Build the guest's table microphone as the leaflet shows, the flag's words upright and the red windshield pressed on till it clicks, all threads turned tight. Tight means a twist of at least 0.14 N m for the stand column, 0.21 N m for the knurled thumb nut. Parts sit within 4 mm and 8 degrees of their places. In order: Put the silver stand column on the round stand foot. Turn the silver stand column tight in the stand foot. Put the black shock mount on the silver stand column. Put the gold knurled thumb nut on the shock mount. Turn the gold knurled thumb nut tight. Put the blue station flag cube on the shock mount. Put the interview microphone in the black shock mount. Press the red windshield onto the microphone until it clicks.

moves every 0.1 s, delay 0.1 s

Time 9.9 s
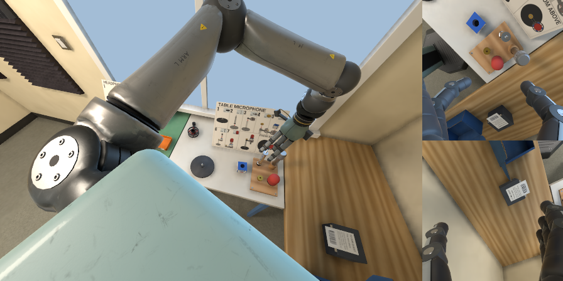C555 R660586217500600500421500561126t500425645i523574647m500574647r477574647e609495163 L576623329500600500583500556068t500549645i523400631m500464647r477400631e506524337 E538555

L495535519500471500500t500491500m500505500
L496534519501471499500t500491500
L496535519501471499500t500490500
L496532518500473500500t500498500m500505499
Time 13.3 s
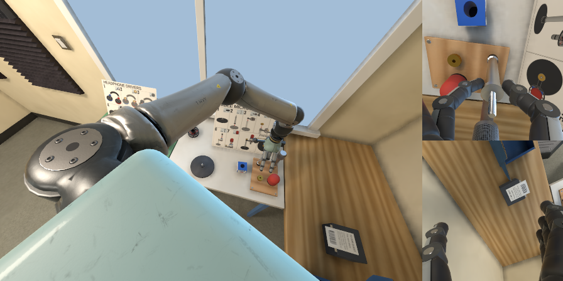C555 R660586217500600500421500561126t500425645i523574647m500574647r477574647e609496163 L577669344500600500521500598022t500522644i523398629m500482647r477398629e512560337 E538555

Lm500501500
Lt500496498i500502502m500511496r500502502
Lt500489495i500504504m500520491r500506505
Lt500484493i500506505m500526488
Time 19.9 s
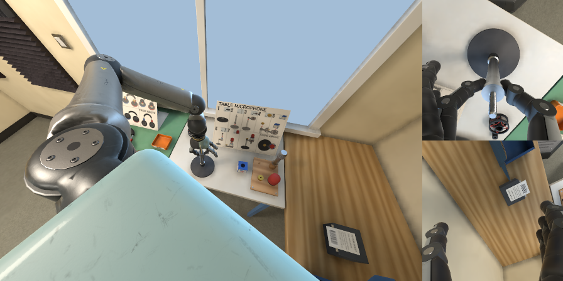C555 R661584217500600500421500561126t500425645i523574647m500574647r477574647e610495164 L489662343502600500401502488016t500518644i523422645m500485646r477415643e422557349 E538555

hold
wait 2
L499499501
L499499501500502501500
L499499501500512501500
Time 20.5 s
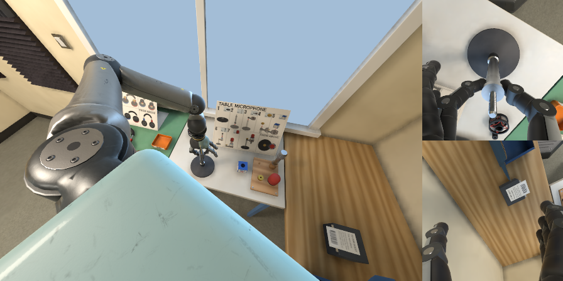C555 R661584217500600500421500561126t500425645i523574647m500574647r477574647e610495164 L489662343502600500401502489016t500518644i523422645m500485646r477415643e422557349 E538555

L499499501500524501500
L498499501501538500500
L498499501501549499500
L498499501500554499500e502496501
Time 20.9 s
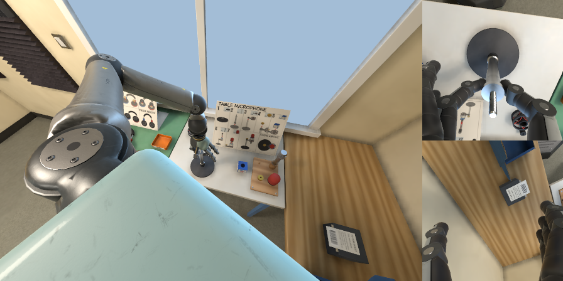C555 R661584217500600500421500561126t500425645i523574647m500574647r477574647e610495164 L489662343501600500405500532016t500518644i523422645m500484646r477415643e423557350 E538555

L498499501500555500500
L498499501501554500500
L498499501501555499500e503496501
L497499502500555499500
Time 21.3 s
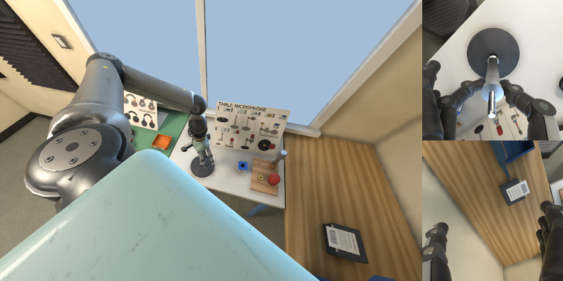C555 R661584217500600500421500561126t500425645i523574647m500574647r477574647e610495164 L489662343500600500459500591016t500517644i523422645m500484646r477415643e424556350 E538555

L497499502500556500500
L497499502501555500500
L497500502501554499500e504496501
L497499503501555499500
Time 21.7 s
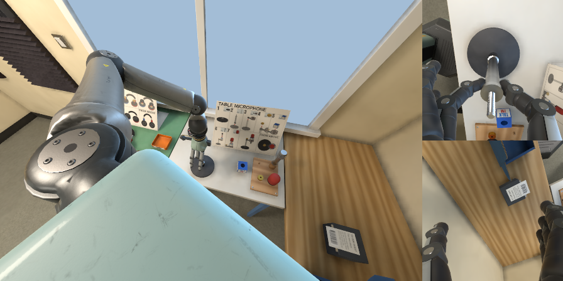C555 R661584217499600500421500561126t500425645i523574647m500574647r477574647e609495164 L489662343500600499540501592016t500517644i523422645m500484646r477415643e424554351 E538555

L497499503501556499500
L497500503501555499500e503495501
L498500503501555499500
L498499504501555499500
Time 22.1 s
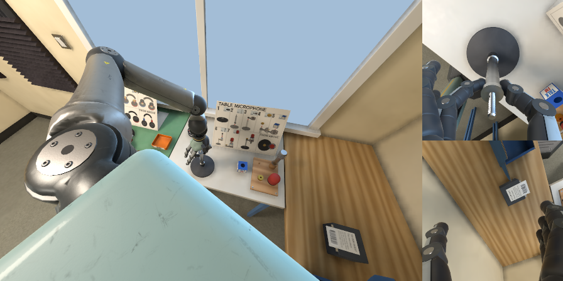C555 R661584217500600500421500561126t500425645i523574647m500574647r477574647e610495164 L489663343500600500595500532016t500517644i523422645m500484646r477415643e426553351 E538555

L498499504500554499500
L498500504500555499500e498503499
L499499504501555499500e498501500
L499499504501554498500
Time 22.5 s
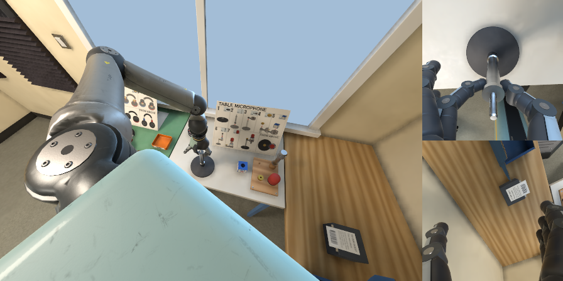C555 R661584217500600500421500561126t500425645i523574647m500574647r477574647e610495164 L488662343500600499588500452016t500518644i523422645m500485646r477415643e426552351 E538555

L500500503500553498500t500487495m500518493
L500500503500544499500t500495498m500506498
L500500503501531499500t500499500m500499500
L500500502501517499500t500500499
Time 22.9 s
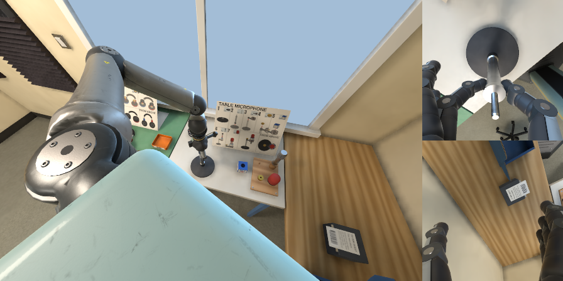C555 R661584217500600500421500561126t500425645i523574647m500574647r477574647e610495164 L488663343500600500536500407017t500520644i523422645m500485646r477415643e426552351 E538555

Lt500499500m500498500
L499500501500501500500t500500499
Lt500501500m500497500
Lt500504500i500492496m500494500r500494496
